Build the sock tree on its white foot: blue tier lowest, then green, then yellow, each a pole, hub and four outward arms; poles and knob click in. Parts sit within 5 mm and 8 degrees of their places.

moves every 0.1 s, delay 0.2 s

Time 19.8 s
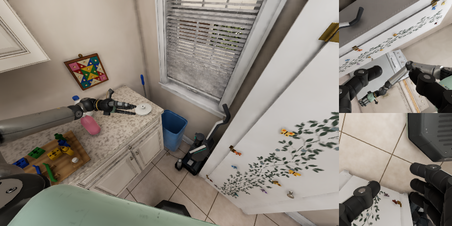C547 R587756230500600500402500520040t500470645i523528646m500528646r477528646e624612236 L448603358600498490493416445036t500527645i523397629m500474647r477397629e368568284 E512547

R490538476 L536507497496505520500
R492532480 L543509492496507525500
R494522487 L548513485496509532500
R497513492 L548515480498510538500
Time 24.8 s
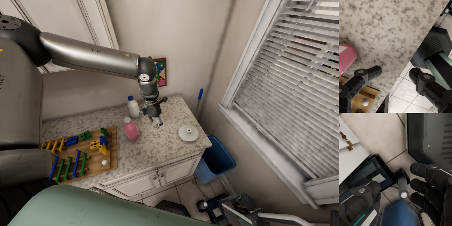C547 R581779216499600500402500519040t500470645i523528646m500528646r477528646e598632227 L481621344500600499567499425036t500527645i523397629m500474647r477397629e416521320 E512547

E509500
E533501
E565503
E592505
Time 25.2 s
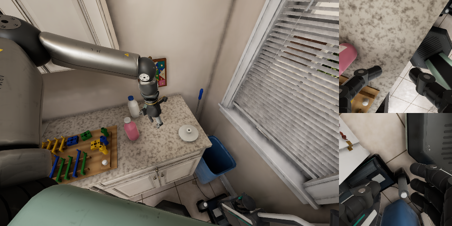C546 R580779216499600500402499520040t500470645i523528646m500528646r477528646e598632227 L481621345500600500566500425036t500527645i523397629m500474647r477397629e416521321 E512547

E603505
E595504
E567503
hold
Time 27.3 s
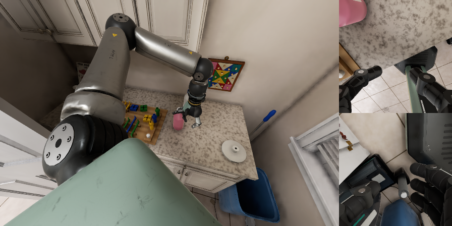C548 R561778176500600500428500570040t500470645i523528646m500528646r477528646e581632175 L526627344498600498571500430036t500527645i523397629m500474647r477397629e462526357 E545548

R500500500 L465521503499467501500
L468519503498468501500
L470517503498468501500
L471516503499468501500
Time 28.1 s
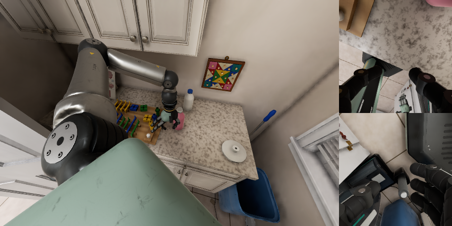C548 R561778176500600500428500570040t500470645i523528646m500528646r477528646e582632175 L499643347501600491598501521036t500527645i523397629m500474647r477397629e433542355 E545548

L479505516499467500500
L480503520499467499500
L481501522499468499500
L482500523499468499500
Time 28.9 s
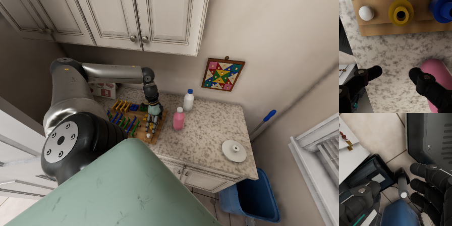C548 R561778176500600500428500570040t500470645i523528646m500528646r477528646e582632175 L482646366512599493535502594036t500527645i523397629m500474647r477397629e410553344 E545548

L481492535500470498500
L482493532500473499500
L487494523501480500500
L492496514501487500500
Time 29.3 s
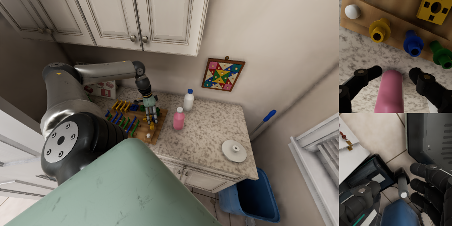C548 R561778176500600500428500570040t500470645i523528646m500528646r477528646e582632175 L474644382517598499489503599036t500527645i523397629m500474647r477397629e405555340 E545548

L497497506501494500500
hold
L500499498
L500499498500500500500
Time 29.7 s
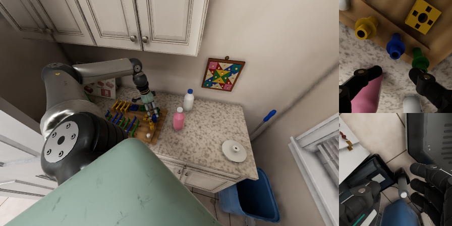C548 R561778176500600500428500570040t500470645i523528646m500528646r477528646e582632175 L470642388517598502473503596036t500527645i523397629m500474647r477397629e404556339 E545548

L500500499
L501504499
L501510498
L503518498
L504525498501500500500
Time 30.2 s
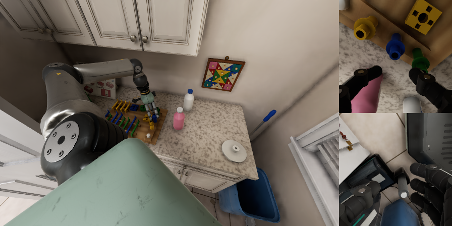C548 R561778176500600500428500570040t500470645i523528646m500528646r477528646e582632175 L471644388517598502473503596036t500527645i523397629m500474647r477397629e405555339 E545548

L503526498
L502523498
L501518498
L500512498
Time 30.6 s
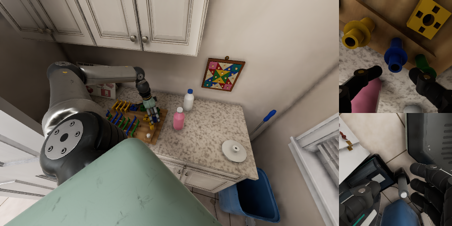C548 R561778176500600500428500570040t500470645i523528646m500528646r477528646e582632175 L472655388517598502473503596036t500527645i523397629m500474647r477397629e407555341 E545548

L499505498
L500500499
hold
hold
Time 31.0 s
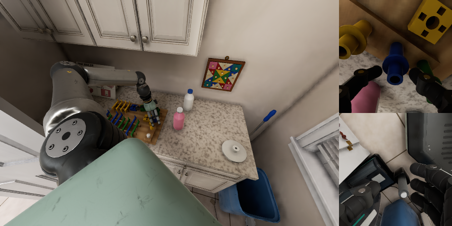C548 R561778176500600500428500570040t500470645i523528646m500528646r477528646e582632175 L472660387517598502473503596036t500527645i523397629m500474647r477397629e409556343 E545548

hold
hold
L501499498
L501498498
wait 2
L501499499
hold
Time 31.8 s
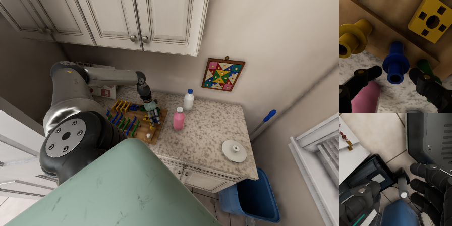C548 R561778176500600500428500570040t500470645i523528646m500528646r477528646e582632175 L473659387517598502473502596036t500527645i523397629m500474647r477397629e409556343 E545548

Lt500496500m500503500
L499500498t500494500m500505500
L499500498500500501500
Lt500494500m500505500
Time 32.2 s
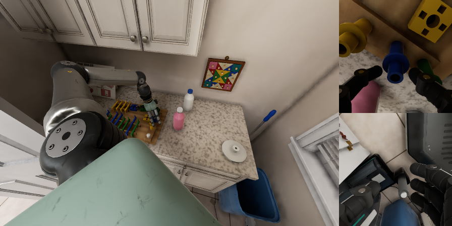C548 R561778176500600500428500570040t500470645i523528646m500528646r477528646e582632175 L473660388517598502473503596033t500526645i523397629m500475647r477397629e409556343 E545548

Lt500494500m500505500
Lt500494500m500505500
Lt500494500m500505500
Lt500494500m500505500
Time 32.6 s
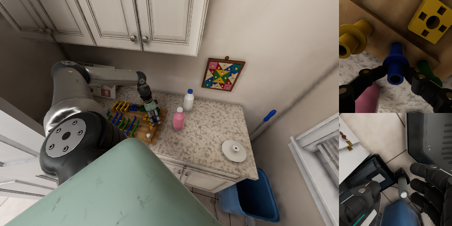C548 R561778176500600500428500570040t500470645i523528646m500528646r477528646e582632175 L473660387517599502473502596021t500520645i523397629m500481647r477397629e409555343 E545548

Lt500495498m500508497r500501501
Lt500486493i500505504m500523489r500505504
Lt500477487i500506505m500536479r500506505
Lt500474486i500506505m500538477r500506505
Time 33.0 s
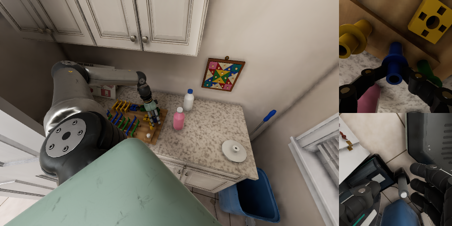C548 R561778176500600500428500570040t500470645i523528646m500528646r477528646e582632175 L473660388517599502473502596016t500516646i523397629m500483647r477398629e409555343 E545548

Li500506505r500506505
Li500506505m500538477r500506505
Li500507505r500507505
L500496499i500507504r500507504
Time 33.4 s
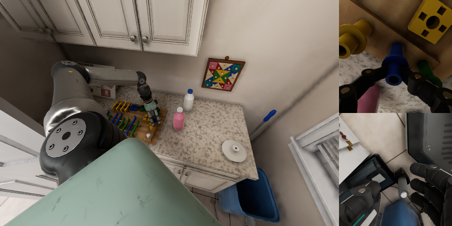C548 R561778176500600500428500570040t500470645i523528646m500528646r477528646e582632175 L473660387517599502473502596013t500515644i523405635m500484646r477405635e409555343 E545548

L500492499i500507504r500506504
L500487498i500507504r500506504
L500484498i500507504r500507504
L501477498501500500500i500507504r500504502
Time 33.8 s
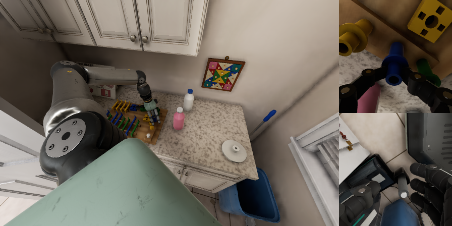C548 R561778176500600500428500570040t500470645i523528646m500528646r477528646e582632175 L472658387517599502473502596013t500515644i523413640m500484646r477412640e409555343 E545548

L501468498502500500500
L503457496505499499500i500504502r500501500
L506450493508499499500r500502501
L511451489511499498500
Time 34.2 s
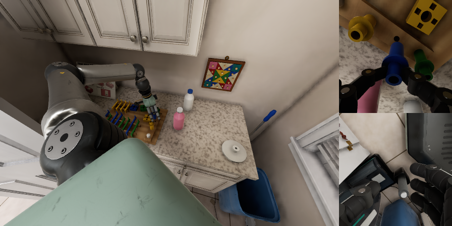C548 R561778176500600500428500570040t500470645i523528646m500528646r477528646e582632175 L473647387517598505473500596013t500515644i523420644m500484646r477417643e406555340 E545548

L516458484511499498500r500503501
L522468480509500498500
L526483477505502498500
L532493474503503498500i500501500r500501501
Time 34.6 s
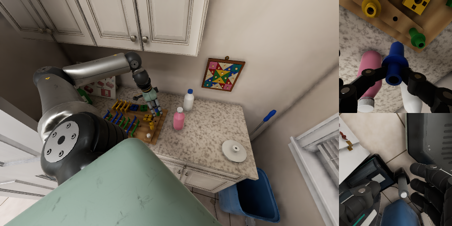C548 R561778176500600500428500570040t500470645i523528646m500528646r477528646e582632175 L477629384519596519471487595013t500515644i523421645m500484646r477419644e400557335 E545548

L538500470503503497500
L541502467502504497500
L542501466500505497500
L542499468499505497500
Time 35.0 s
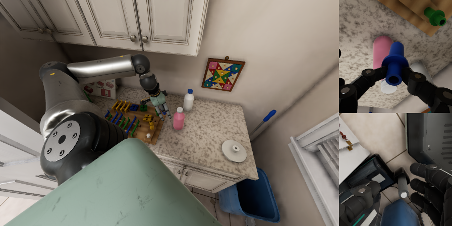C548 R561778176500600500428500570040t500470645i523528646m500528646r477528646e582632175 L493625371524594525474482595013t500515644i523423645m500484646r477421645e404554339 E545548

L543496469499506497500e536482522
L544494471499506498500e542481523
L545492474499506498500e545484521
L546492476498506497500e546487517
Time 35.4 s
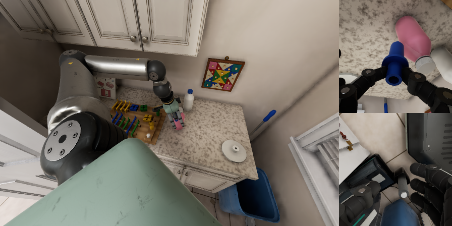C548 R561778176500600500428500570040t500470645i523528646m500528646r477528646e582632175 L512625358529593522481483597013t500515644i523423645m500484646r477422645e417549349 E545548

L548489479499506497500e549485514
L549490481499506498500e550485512
L549491483499506499500
L551492485499507499500
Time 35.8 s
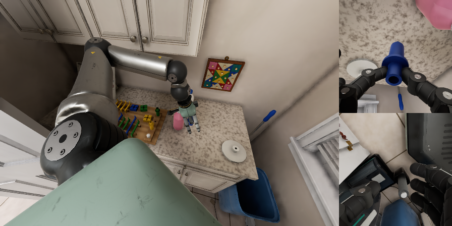C548 R561778176500600500428500570040t500470645i523528646m500528646r477528646e581632175 L530622349533593518488485598013t500515644i523423645m500484646r477422646e438542357 E545548

L551495487499507499500
L551497489499506499500
L550499491498506500500e548495496
L552501491498506501500
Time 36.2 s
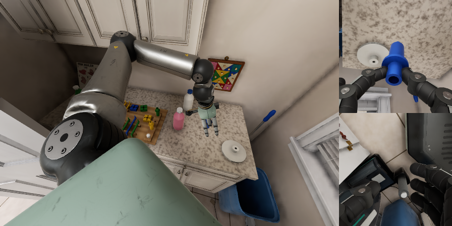C548 R561778176500600500428499570040t500470645i523528646m500528646r477528646e581632176 L555619342535593513499487599013t500515644i523423645m500484646r477422646e460538360 E545548

L552503492498506503500
L551505491497506504500
L551507491497506505500
L549510492497506506500
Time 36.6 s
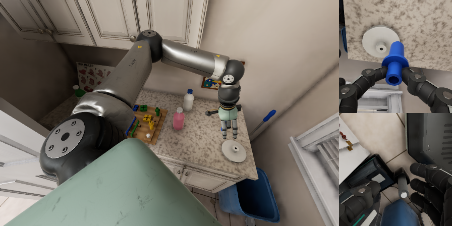C548 R561778176500600500428499570040t500470645i523528646m500528646r477528646e581632175 L578620339533594506508491599013t500515644i523423645m500484646r477422646e483536357 E545548

L549513492497506507500
L545519493497505506500
L540527494498504505500
L531533496499503505500
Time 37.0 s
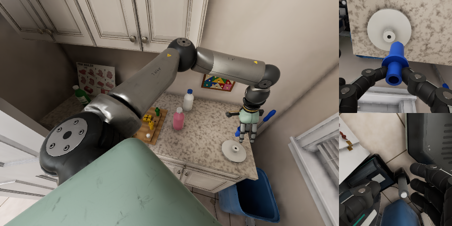C548 R561778176500600500428499570040t500470645i523528646m500528646r477528646e581632175 L600626335523597498519498598013t500515644i523423645m500484646r477422646e508539346 E545548

L521537498499502503500
L511534499500501501500
L503524501500501500500
L499512502
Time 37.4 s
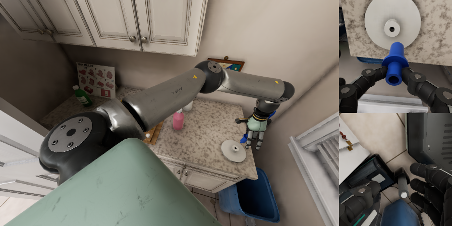C548 R560778176499600500428499570040t500470645i523528646m500528646r477528646e580632176 L612640333516599494523502597013t500515644i523423645m500484646r477422646e528549330 E545548

L497505501
hold
hold
hold
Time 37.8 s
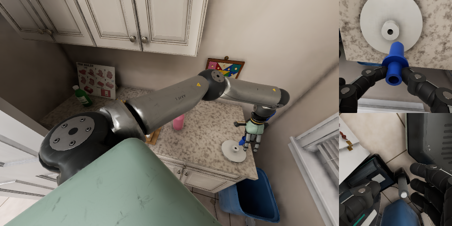C548 R560778176500600500428499570040t500470645i523528646m500528646r477528646e581632175 L613647333516599494524502597013t500515644i523423645m500484646r477422646e531554327 E545548

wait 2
L496498501
hold
L497499501
hold
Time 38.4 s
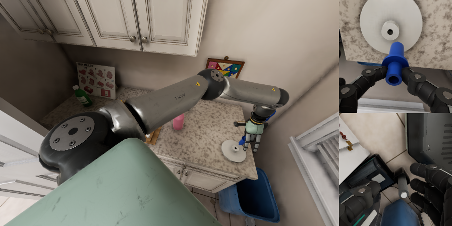C548 R560778176500600500428499570040t500470645i523528646m500528646r477528646e580632176 L613647333516599494524502597013t500515644i523423645m500484646r477422646e530554328 E545548

Lt500476488m500539476r500499499
hold
L496500498
L493502496r500501500
L490504495499500501500e497499504
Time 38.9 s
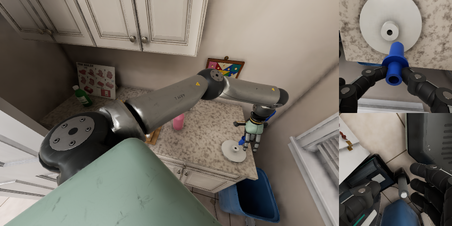C548 R560778176500600500428499570040t500470645i523528646m500528646r477528646e581632176 L613647334516599494524502597013t500515644i523423645m500485646r477422645e530554328 E545548

Re500500501 L488506494498500501500e496500505
L490506494498499501500
L493505496
L494505498499500500500
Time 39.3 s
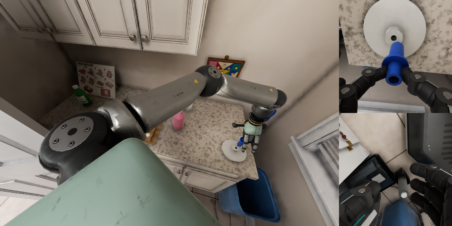C548 R560777176500600500428500570040t500470645i523528646m500528646r477528646e582631175 L610648331515599492524504597013t500515644i523423645m500485646r477423645e528553330 E545548

L497501499
hold
hold
hold
